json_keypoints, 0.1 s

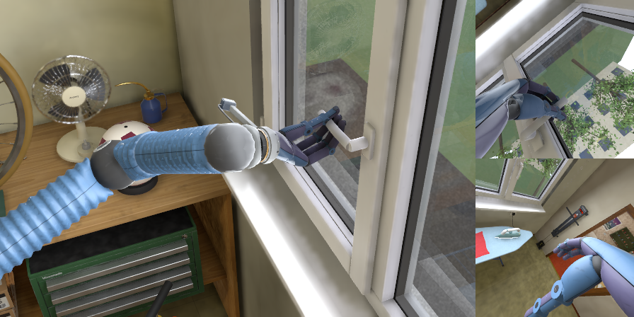R 526 103 1727, 0 0 -100, 100 0 0, 116, tips 15 -27 139, 23 111 142, 6 111 142, -11 111 137. L 495 984 1601, 22 93 30, -6 -29 95, 0, tips 16 -41 145, 23 -58 142, 5 -50 140, -10 -51 137. Camera 1087 197 2275, -58 53 -62, 70 71 -5
{"right": {"points": [526.4, 103.2, 1847.2, 458.0, 103.2, 1727.3, 594.2, 103.0, 1727.0], "thumb": [15.0, -27.0, 138.7], "index": [23.1, 110.7, 142.2], "middle": [6.1, 110.9, 142.1], "ring": [-10.6, 111.5, 137.5]}, "left": {"points": [468.2, 872.9, 1565.6, 494.5, 981.4, 1610.9, 495.6, 987.2, 1591.8], "thumb": [15.6, -40.8, 144.9], "index": [23.5, -58.0, 142.4], "middle": [5.3, -50.0, 139.9], "ring": [-10.2, -51.4, 137.3]}}

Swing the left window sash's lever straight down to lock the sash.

{"right": {"points": [527.1, 103.8, 1846.8, 458.8, 103.8, 1727.0, 595.0, 103.6, 1726.7]}, "left": {"points": [474.2, 876.2, 1556.3, 496.1, 987.5, 1596.7, 498.7, 992.2, 1577.5], "thumb": [16.1, -65.6, 138.1], "index": [20.1, -36.8, 132.8], "middle": [5.3, -46.0, 138.0], "ring": [-10.2, -48.0, 135.9]}}
